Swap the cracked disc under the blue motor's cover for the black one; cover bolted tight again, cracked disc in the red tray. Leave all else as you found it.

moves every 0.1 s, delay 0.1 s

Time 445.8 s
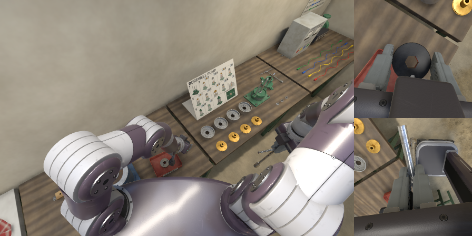C557 R596663314499600500523500403009e561552282 L511716345530585544583500444057e474602297

B487531565
B485534572
B484536576
B484537578
B484537578
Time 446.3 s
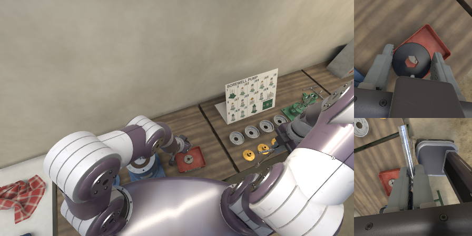C557 R597662314500600500523500403009e562552282 L512716345530585544583499444057e475602297

B485535574
B486532568
B488528560
B490524550
B493518538
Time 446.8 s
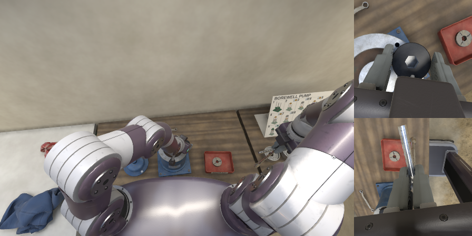C557 R598662315500600500523500403009e565552282 L513715345530585544583499444057e478602298

B495512525
B498505511
hold
hold
hold
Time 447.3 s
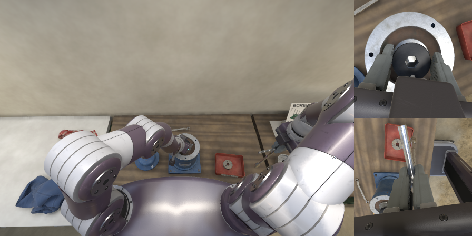C557 R598662315500600500523500403009e566552282 L512715346530585544583499444057e479602299

hold
hold
L497493499
L497488501
L498486502
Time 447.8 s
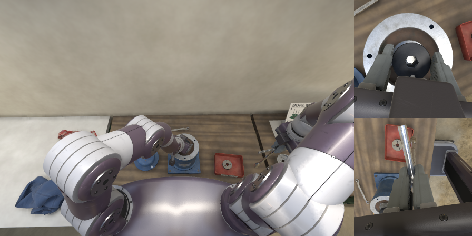C557 R597662315500600500523500403009e566552282 L512714346530585544583499444057e478600298

L499488501
L499492500
hold
hold
hold
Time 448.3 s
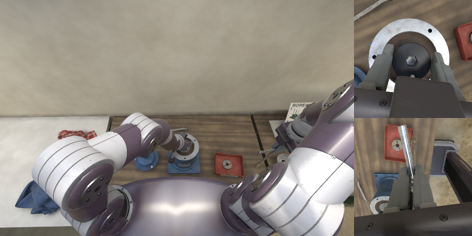C557 R597662315500600500523500403009e565552282 L511710346530585544583500444057e477598298

L499508499
L500517499
L500517498501500500500
L499512498
L498509499
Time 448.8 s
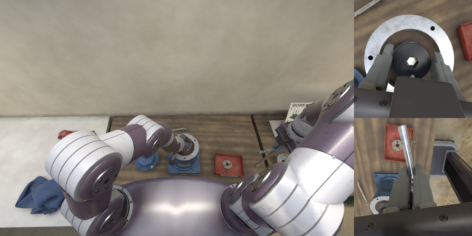C557 R597662315500600500523500403009e565552282 L512717346530585544583500444057e479604299

L499508499500500500500
L498509498
L498508499
L498505499
hold
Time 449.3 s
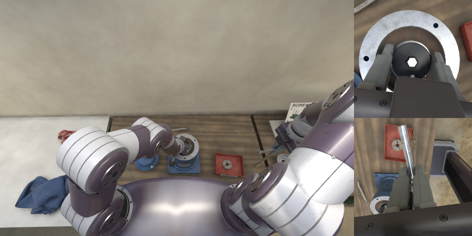C557 R597662315500600500523500403009e565552282 L512721346530584544583500444057e479607300

hold
hold
L498501498500500500517
hold
hold
hold
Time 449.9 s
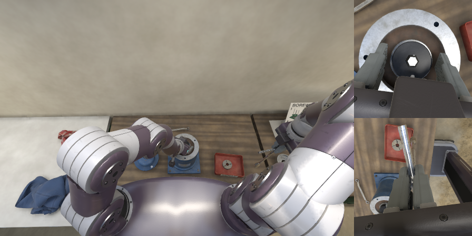C557 R597662315500600500523500403009e565552282 L512721346530584544583500444074e480607300

L499497499
L497487496
L493477493
L483474492500497500500
L470478491499494500500
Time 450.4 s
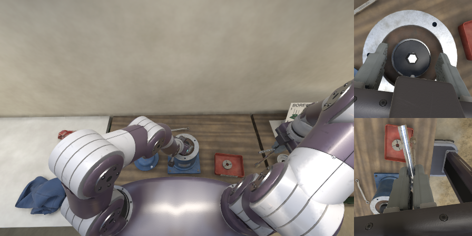C557 R597662315500600500523500403009e565552282 L510715344530584545583500444074e477600298

L456486492499490500500
L446495494500487500500
L441499495500486500500
L439500495500485501500
L439500494500485501500
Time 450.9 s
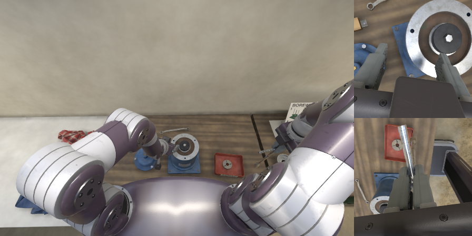C557 R597662315500600500523500403009e566552282 L486710341521585549592499461074e466593300

L439502493500485501500
L441508493500484501500
L445518494500484501500
L458532496500486501500
L472545497500488500500e486545537
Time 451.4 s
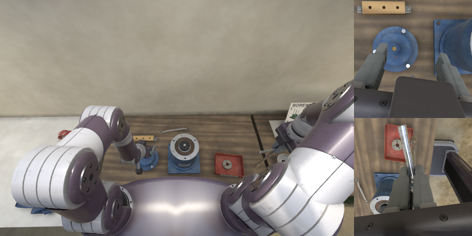C557 R598662315500600500523500403009e566552282 L457716339507585552599499487074e451599306

L485553497500491500500
L494553498500493501500
L498543499500494501500
L499531497
L499516496500498500500
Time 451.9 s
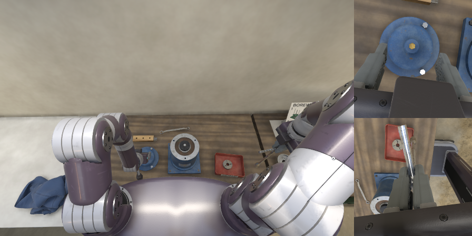C557 R598661314500600500523500403009e566552281 L452738338500585552600500500074e451620314

L500505498
hold
hold
hold
hold
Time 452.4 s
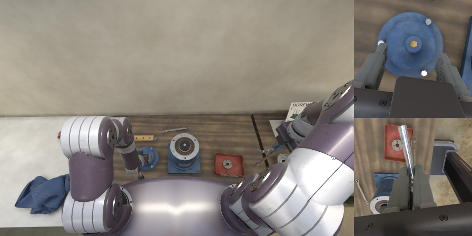C557 R597661315500600500523500403009e565552281 L452742338499585552600500502074e451624314

L499507504500500500482
L499515509
L499519511
L499520512
L499518511
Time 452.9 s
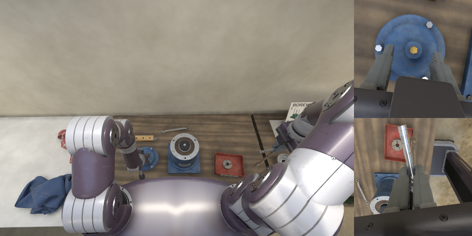C557 R597661315500600500523500403009e565552281 L452749342499585552600500502056e451631315

L500514508
L500507504
hold
hold
hold
